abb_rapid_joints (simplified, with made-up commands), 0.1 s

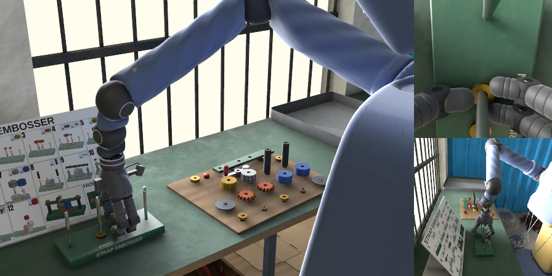R joints 113 -2 -119 94 -59 21 12, 700 199 850, -1 0 -100, -100 10 1, 13, tips 0 -20 158, 15 16 160, -15 15 160. Torso joints 591. Camera -291 751 1581, 70 -60 -40, -65 -76 0
MoveAbsJ [112.9,-2.3,-118.8,94.4,-58.7,20.9,12.2], v10, fine, tool0;
g_MoveTo 13.1;
Set_thumb [0.0,-20.3,158.5];
Set_index [15.2,15.6,160.0];
Set_middle [-15.2,15.0,159.8];
Set_torso [591.2];

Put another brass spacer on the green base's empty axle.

MoveAbsJ [114.0,-2.0,-117.9,94.5,-59.5,22.0,12.0], v100, fine, tool0;
g_MoveTo 19.8;
Set_thumb [0.0,-24.3,158.5];
Set_index [15.2,19.6,160.0];
Set_middle [-15.2,19.0,159.8];
